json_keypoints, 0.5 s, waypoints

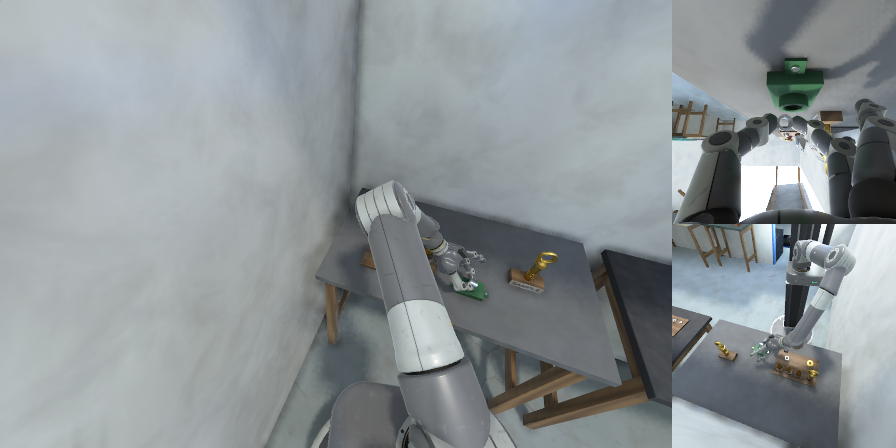R 585 -235 67, -22 -72 -66, 95 -32 3, 16, tips 0 -20 175, 30 100 174, 0 19 177, -30 97 176. Base. Camera 19 168 906, 68 9 -73, 13 -99 0
{"arm": {"points": [611.3, -148.1, 145.4, 568.1, -229.1, 66.0, 602.1, -240.4, 67.2], "thumb": [0.0, -19.9, 175.5], "index": [30.3, 100.3, 174.4], "middle": [0.0, 19.3, 177.5], "ring": [-30.3, 97.1, 175.7]}, "base": [0.0, 0.0, 0.000]}

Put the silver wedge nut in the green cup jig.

{"arm": {"points": [607.3, -148.1, 136.6, 571.5, -234.4, 60.4, 591.9, -240.8, 61.2], "thumb": [0.0, -12.6, 173.6], "index": [30.3, 100.2, 174.5], "middle": [0.0, 9.2, 173.3], "ring": [-30.3, 96.8, 175.8]}, "base": [0.2, 0.0, 0.000]}
